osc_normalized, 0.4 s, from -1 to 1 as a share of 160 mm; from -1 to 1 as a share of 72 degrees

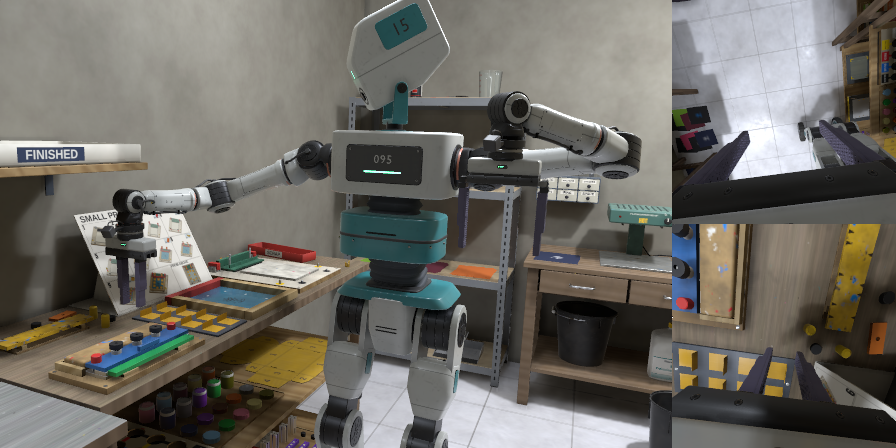R 431 -567 844, -1 1 -100, 2 -100 -1, 42. L 380 330 1080, 0 0 -100, 0 -100 0, 128. Base. Camera 1468 487 1275, -90 -42 -15, -42 91 3

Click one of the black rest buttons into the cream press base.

[0.006, -0.368, -0.046, 0.000, 0.000, 0.000, 0.34, 0.000, 0.000, 0.000, 0.000, 0.000, 0.000, -1.00, 0.000, 0.000, 0.000]
